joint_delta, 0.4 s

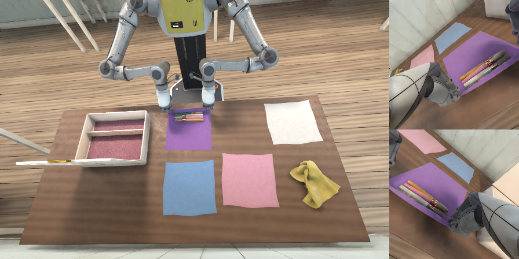R joints 42 42 -60 128 29 -97 79, 536 -113 59, -14 0 -99, 99 0 -14, 0, tips 17 44 135, 24 55 136, 6 45 132, -11 52 131. L joints 45 40 -63 128 29 -97 82, 535 98 59, -14 0 -99, -99 0 14, 0, tips 17 -44 134, 26 -51 135, 7 -53 136, -11 -52 132. Torso joints 709. Base. Camera 1143 103 999, -44 -7 -89, 1 100 -9

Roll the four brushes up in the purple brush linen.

R546489533423630503461501t502522490i497484493m500499499r500500500 L542489537423630508457500t502478491i496511495m499507496r500500500 B500500500
